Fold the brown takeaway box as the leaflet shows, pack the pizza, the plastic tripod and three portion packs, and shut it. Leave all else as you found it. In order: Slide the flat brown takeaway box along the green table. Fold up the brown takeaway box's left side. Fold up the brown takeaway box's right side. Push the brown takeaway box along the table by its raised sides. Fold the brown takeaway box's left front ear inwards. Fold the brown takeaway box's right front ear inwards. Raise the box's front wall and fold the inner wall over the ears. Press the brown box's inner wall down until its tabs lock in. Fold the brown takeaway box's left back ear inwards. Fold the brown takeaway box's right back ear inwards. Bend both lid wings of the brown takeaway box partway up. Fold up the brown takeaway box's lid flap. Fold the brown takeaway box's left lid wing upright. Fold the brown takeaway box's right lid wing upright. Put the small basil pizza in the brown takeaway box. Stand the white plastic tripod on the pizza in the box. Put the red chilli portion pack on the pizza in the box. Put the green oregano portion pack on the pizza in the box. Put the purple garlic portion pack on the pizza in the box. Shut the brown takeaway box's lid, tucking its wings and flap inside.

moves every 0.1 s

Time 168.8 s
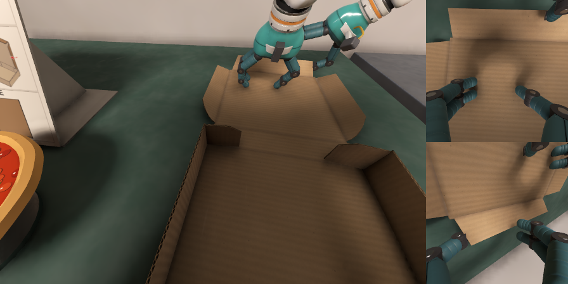C550 R561549366452580536415447504068t500455641i512540642m488540642e606479275 L530552343503594535598504480063t500539640i512460642m488459641e475461285 E500550

R496496501t500510499
R493494499499500499500 L500509498t500506502m500500502
R489492498499499499500t500510498
R486491497499498499500t500511498 Lt500507502m500500502
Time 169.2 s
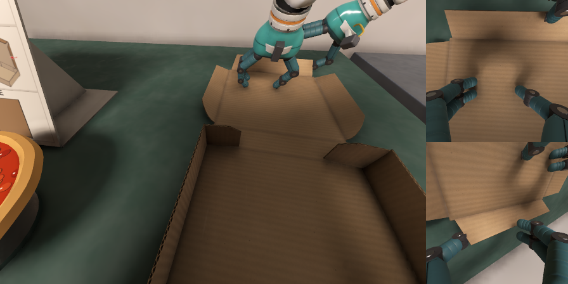C550 R559548365453581535414449503067t500456641i512540642m488540642e606478275 L529552343503594535598504480062t500538641i512460642m488459641e475461285 E500550

R485491497498499499500 Lm500501502
R484491494498500498500t500511499 Lt500509501
R484492491498501497500 Lt500510501m500502502
R487496492498502495500 Lt500510501
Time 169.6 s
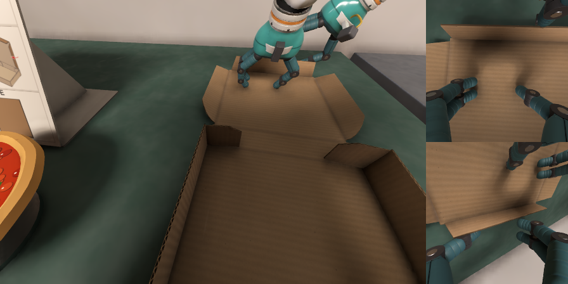C550 R554544362456583534412452504059t500465640i512540642m488540642e607475276 L529552344502594535598505480064t500540641i512460642m488460642e476461285 E500550

R486500496499502495500e496487506 Lt500510501
R484501497499502496500t500501500e493489507
R485501496498502496500t500499500
R488503493498502496500t500498501
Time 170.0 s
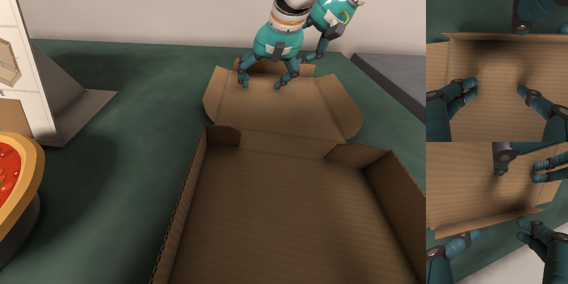C550 R548544361462586533409458507059t500464640i512540642m488540642e605470278 L529552343502594535598505480066t500542641i512460642m488459642e476461285 E500550

R491507489498502496500t500497501
R494509488498502496500t500497501
R495510489498501496500t500497500
R497511491t500497500 Lt500507501
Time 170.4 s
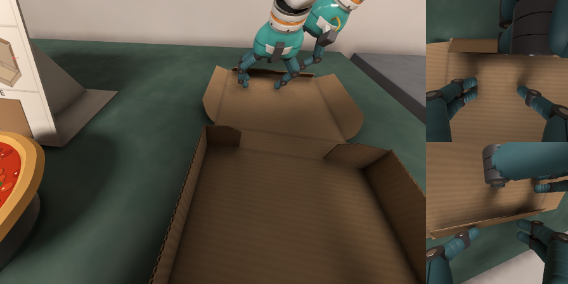C550 R546547357468589533407464508062t500461641i512540642m488540642e604468279 L529552343502594535598505480066t500543641i512460642m488460642e476461285 E500550

R498511492t500497500
R500508494499501500500t500496500 Lt500506501
hold
Rt500496501
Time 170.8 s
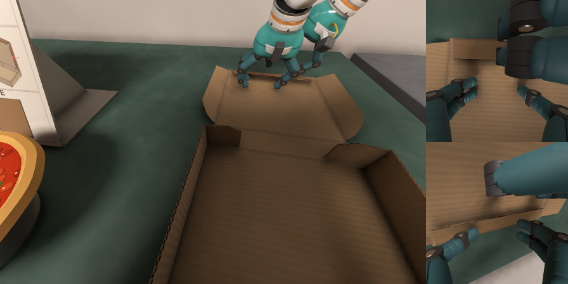C550 R546548355469589533407464508063t500460640i512540642m488540642e604469279 L529552344502594535598505480066t500543641i512460642m488460642e476461285 E500550

Rt500496501
R501503500 Lt500505501
R502499503t500495501
R503495507
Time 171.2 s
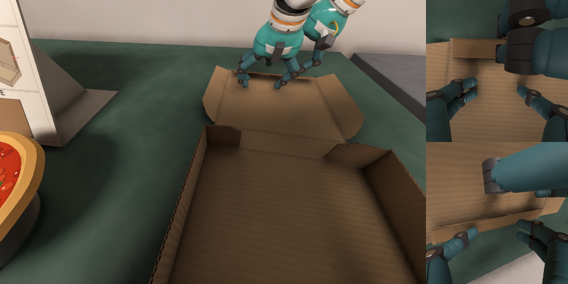C550 R546547356469589533407464509064t500459641i512540642m488540642e604469279 L529552344502594535598505480066t500542641i512460642m488459642e476461285 E500550

R504493510
R503492510 Lt500505500
R505488512
R506483514499501499500 L502507498t500504500
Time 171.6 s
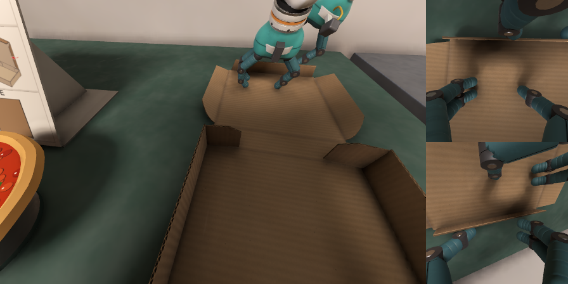C550 R548542361469589532407464509067t500456641i512540642m488540642e603468280 L529552343502594535598505480067t500543641i512460642m488459642e476461285 E500550

R506480515499501498500 L500492498499501498500
R508481513500501497500t500502499e494487505 L499473499500501496500
R517484501501501496500t500503499 L497458502501500496500t500498500m500501500
R527489487501501496500 L494460501500500496500t500496500m500500499
